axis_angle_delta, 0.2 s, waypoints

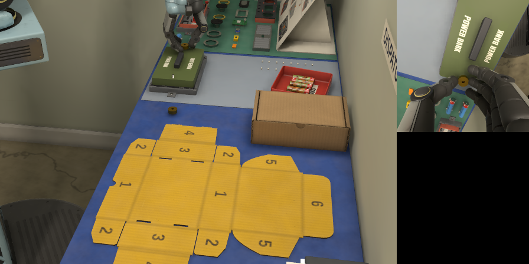R 617 83 890, 1 0 -100, -96 29 -1, 22, tips 0 -23 176, 30 19 178, 0 22 179, -30 18 178. Base. Camera 18 -1348 1610, 34 75 -57, 91 -41 0

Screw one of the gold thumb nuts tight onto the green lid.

position: 0.0 0.0 0.0; rotation: -0.06 0.02 1.00 0.5; gripper: 1.9; thumb: 0.0 0.1 0.0; index: 0.0 0.1 0.0; middle: 0.0 -0.1 0.0; ring: 0.0 0.0 0.0
base: 0.0 0.0 0.0
